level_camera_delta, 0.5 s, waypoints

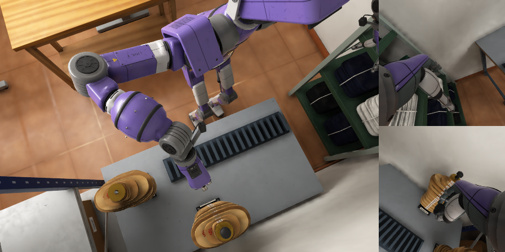R 30 798 28, 0 100 -1, 51 0 -86, 24, tips 15 27 124, 23 66 125, 6 66 125, -11 43 56. L 699 864 486, 0 100 0, -55 0 83, 96, tips 15 12 123, 21 -106 124, 4 -106 125, -13 -107 122. Base. Camera 1187, 0 97 23, 100 0 0

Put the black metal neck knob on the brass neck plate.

R388433493501504499485t502524492i499489497m500489496r500499500 L500500500500500500500 B500500500
